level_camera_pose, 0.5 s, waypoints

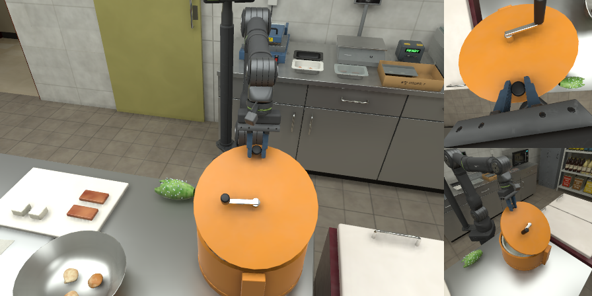R 96 580 748, -1 98 -21, -100 0 6, 27. Camera 951, 0 60 80, 100 0 0
R524645437499598479400500506027

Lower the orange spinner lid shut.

R525671453499599488400500506000
